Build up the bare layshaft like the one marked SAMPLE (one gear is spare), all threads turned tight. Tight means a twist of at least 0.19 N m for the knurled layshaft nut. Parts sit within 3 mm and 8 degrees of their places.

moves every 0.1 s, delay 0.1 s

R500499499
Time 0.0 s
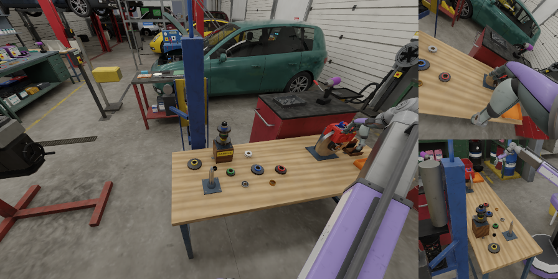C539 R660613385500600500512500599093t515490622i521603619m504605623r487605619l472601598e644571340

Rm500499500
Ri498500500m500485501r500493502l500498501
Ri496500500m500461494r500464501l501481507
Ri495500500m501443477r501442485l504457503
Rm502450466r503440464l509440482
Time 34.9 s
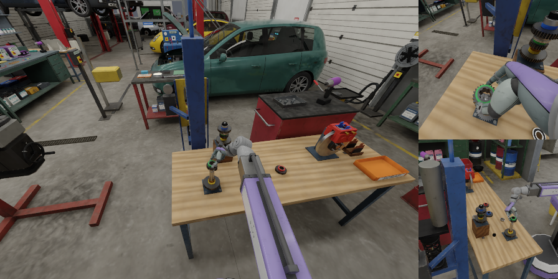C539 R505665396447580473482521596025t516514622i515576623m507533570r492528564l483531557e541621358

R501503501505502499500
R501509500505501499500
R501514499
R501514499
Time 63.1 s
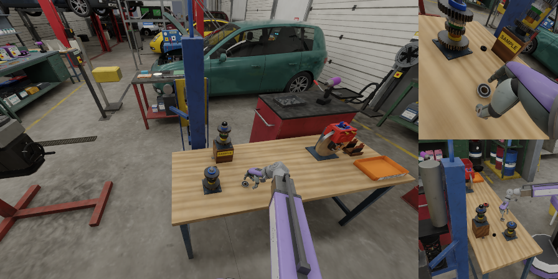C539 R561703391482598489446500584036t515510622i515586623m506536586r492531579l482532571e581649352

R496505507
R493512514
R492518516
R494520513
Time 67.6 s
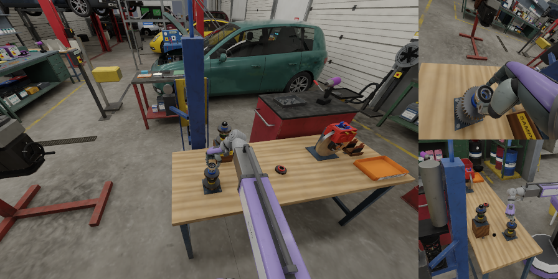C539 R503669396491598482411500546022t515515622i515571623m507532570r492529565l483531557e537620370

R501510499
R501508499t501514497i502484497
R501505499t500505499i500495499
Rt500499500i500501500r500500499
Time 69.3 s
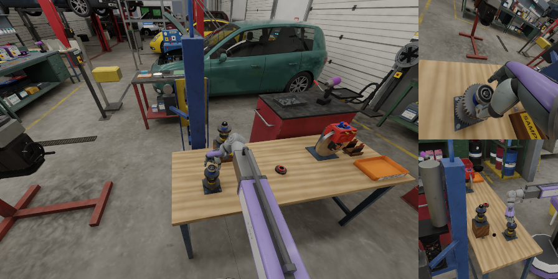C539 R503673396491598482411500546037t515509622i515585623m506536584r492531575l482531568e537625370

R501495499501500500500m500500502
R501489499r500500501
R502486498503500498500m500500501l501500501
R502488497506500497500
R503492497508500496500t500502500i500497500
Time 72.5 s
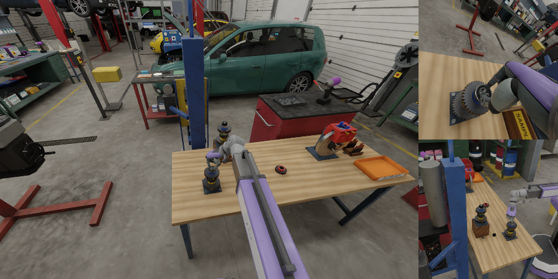C539 R504672396497600494411500546004t515531621i516564622m507535582r492530574l482531566e535623365

R523497527508486496500t500488500i500511500r499501503l500501502
R523512528509485496500t500491500i500509500l500501502
R521525526511485496500t500494500r500500501l500500502
R518534523512485497500
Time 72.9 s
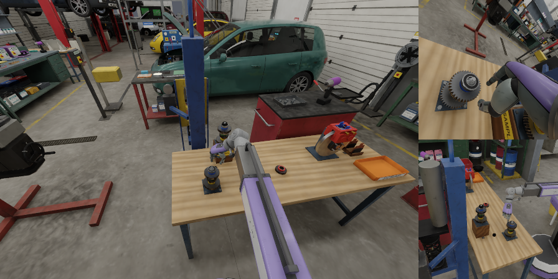C539 R512671405502600503405501531022t515519622i516576623m506536587r491532578l482533568e540621374

R515540519512485498500t500499500l500500501
R513545518512486499500l500500501
R512547517513486499500i499500500
R510546515513487500500l500500501
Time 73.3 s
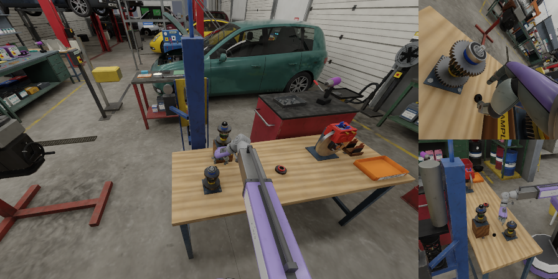C539 R518686414503598519401500511026t515517622i516579623m506536587r491531578l482532569e545634380

R507538511510489500500
R505528507507493500500
R504515504504496500500
hold
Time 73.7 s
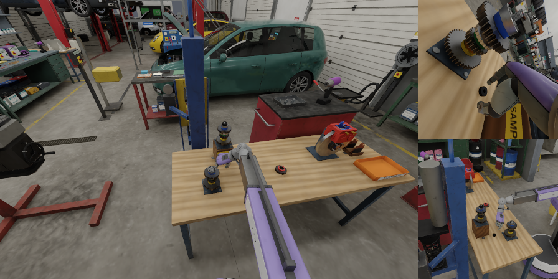C539 R520700420499595531400500497026t515517622i515579623m506536587r491531578l482532570e549649383

hold
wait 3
R500499499
hold
R497501502
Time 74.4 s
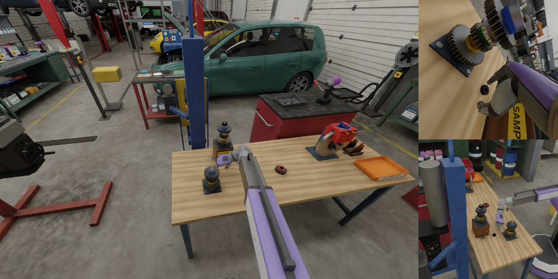C539 R521703420498594534400500495026t515517622i515579623m506536587r491531578l482532570e549650384

R491503508
R483507514
R477510519501500500500
R478513518
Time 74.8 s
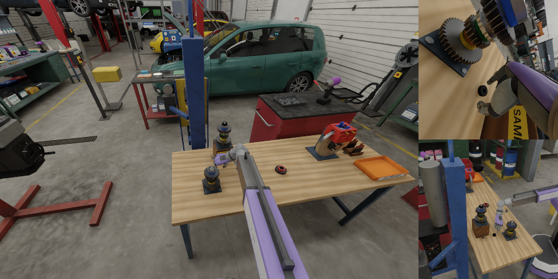C539 R516705424498594533400500495026t515517622i515579623m506536587r491531578l482532570e546651387

R485514513
R492514507
R497514502
R500511500
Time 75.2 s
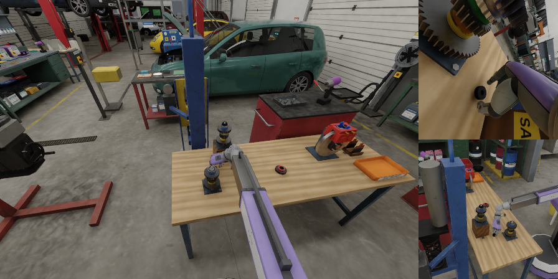C539 R511711429499594534400500495026t515517622i515579623m506536587r491531578l482532570e541656392

R501506499
hold
hold
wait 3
Rt500502500i500502500
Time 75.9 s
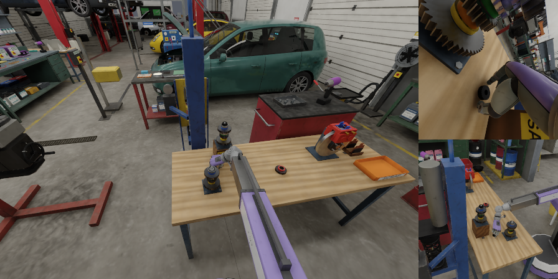C539 R511714429498594534400500495026t515517622i515579623m506536587r491531578l482532570e540659393

Rt500506500i500499500
Rt500509500i500495500
Rt500509500i500493500
Rt500509500i500494500
Rt500497500i500494500
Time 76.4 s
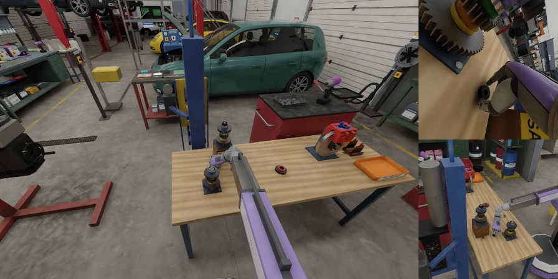C539 R511714429498594534400500495018t515523622i515576623m506536587r491531578l482532570e540659393

Ri500492499
Rt501505498i501490499m500500499r500500499
Rt501515496i502485497m501498496r500499496l501500497
Rt502522494i503482496l502499496
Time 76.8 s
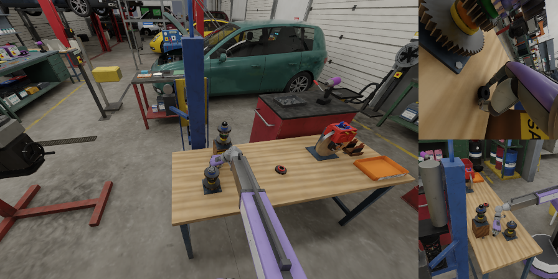C539 R511714429498594534400500495014t515523622i515568623m506536586r491531578l482532570e540659393

R501495499t501519495i502481496m500498496r500499496
R501487498m500498496r500499496l502500496
R500479497i503481495m500498496r500499496l501499496
R500473494m500499496r500499496l501499496
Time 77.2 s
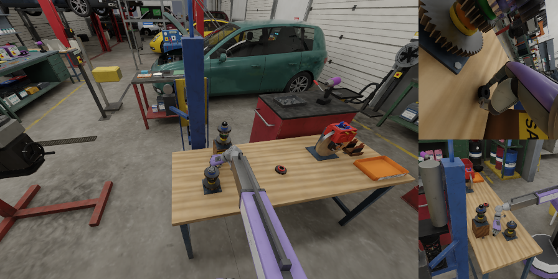C539 R511712429498594534400500495010t515525622i515567623m506534581r491530574l483531565e540658392

R499467490500498500500t502519494m500499496r500499496l501499496
R498460483501497500500m500499496r500499496
R497455478501495500500m500499496r500499496l500500498
R497452473501495501500m500499496r500499496l500500498
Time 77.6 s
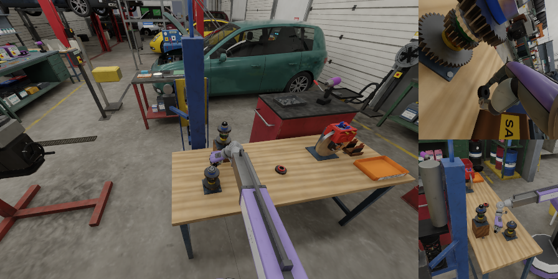C539 R510700426498594535400500493010t515525622i516567623m507532576r492529570l484530560e540648389

R497451473501495501500
R497451472501495500500m500500497r500500496l500501499
R496451472500495500500
R495452470500494500500
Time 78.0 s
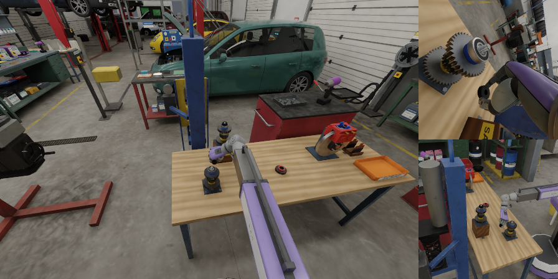C539 R508682416495593536401500486009t515525622i516567623m507531572r492528566l483530557e539632380

R495460468499495500500m500501498r500501497
R494472464499495500500
R494486465498497500500
R494497470
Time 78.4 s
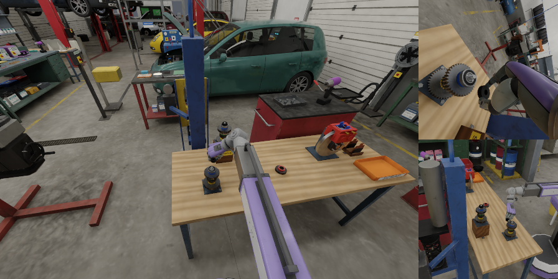C539 R507667405494593535402501480010t515525622i516567623m507532570r492529565l483531556e538619370

R496503479
R499503489
hold
hold
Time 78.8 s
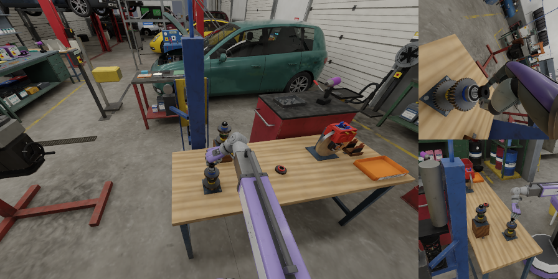C539 R504666395493594534402500478010t515525622i516567623m507532570r492529564l483531556e537619362

R501503499
R500507499
R500509499
R501508500
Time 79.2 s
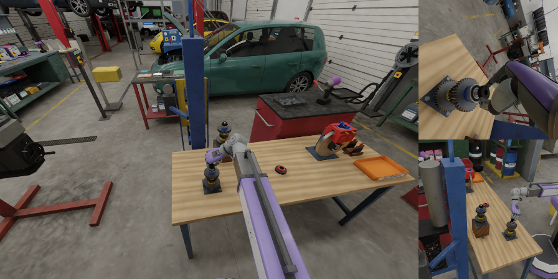C539 R504668395493594534402500478010t515525622i516567623m507532570r492529564l483531556e537620362

R501505499
hold
hold
hold
R499499499500518500500
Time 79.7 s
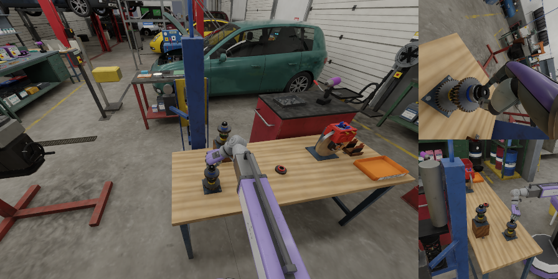C539 R504670395493594534402500478010t516525622i516567623m507532570r492529564l483531556e536622362

R498499500500537500500
R498499500500551500500
R498499501501556500500
R498499501501559500500t503519494i501482496
